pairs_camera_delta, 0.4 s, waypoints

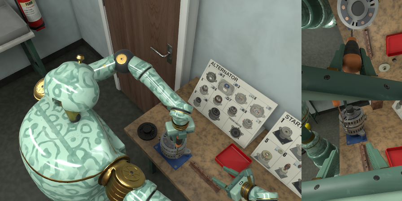R 290 308 1087, -57 -22 79, 75 -54 39, 60. L 122 167 1135, 4 61 79, 98 -18 9, 29. Base. Camera 1283, -3 -60 -80

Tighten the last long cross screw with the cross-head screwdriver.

R: position x=+0 y=+0 z=+1 | L: position x=+0 y=+3 z=+3 rotation rx=+1.8 ry=+23.5 rz=+31.5 grip=-29
